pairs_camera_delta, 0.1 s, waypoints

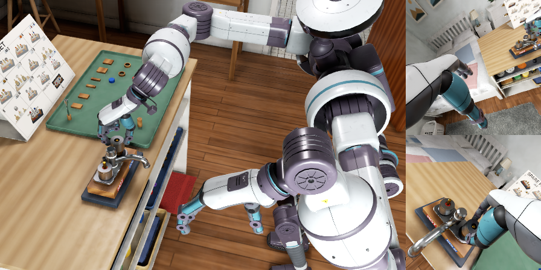R -279 17 1360, -6 73 68, -99 5 -14, 23, tips 22 27 153, 23 86 155, 9 56 79. L 39 176 837, -7 72 69, 100 9 1, 119, tips 21 14 152, 30 -130 154, 6 -130 154. Camera 1927, 6 -73 -68

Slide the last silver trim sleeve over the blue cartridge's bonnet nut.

R: position x=-1 y=+4 z=+6 rotation rx=+0.2 ry=+0.0 rz=+0.1 grip=-15 thumb thumb_x=+1 thumb_y=+12 thumb_z=-2 index index_x=+2 index_y=-12 index_z=-2 middle middle_x=+0 middle_y=-1 middle_z=+1 | L: position x=+0 y=+0 z=+0 rotation rx=-0.2 ry=+0.1 rz=-0.1
